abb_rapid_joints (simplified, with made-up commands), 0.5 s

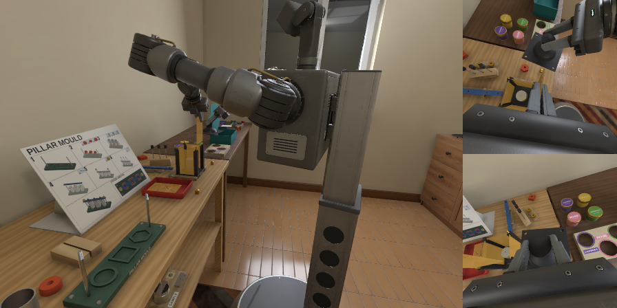R joints 107 48 -105 125 -56 -32 -36, 590 -234 1044, 70 21 -68, 28 -96 0, 41. L joints 109 11 -99 98 -46 6 -68, 544 -88 1083, 19 -58 -79, -95 -31 0, 2. Torso joints 721. Base. Camera -134 827 1267, 46 -84 -30, -87 -49 2
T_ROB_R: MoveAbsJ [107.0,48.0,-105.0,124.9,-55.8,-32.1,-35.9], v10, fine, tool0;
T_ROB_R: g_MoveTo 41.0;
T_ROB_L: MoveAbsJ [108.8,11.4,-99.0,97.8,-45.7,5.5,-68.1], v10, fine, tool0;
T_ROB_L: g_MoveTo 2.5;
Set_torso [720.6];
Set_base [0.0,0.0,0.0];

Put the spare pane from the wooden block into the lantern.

T_ROB_R: g_MoveTo 1.2;
T_ROB_L: MoveAbsJ [107.3,11.5,-99.7,98.0,-45.1,4.2,-68.9], v30, fine, tool0;
T_ROB_L: g_MoveTo 0.0;
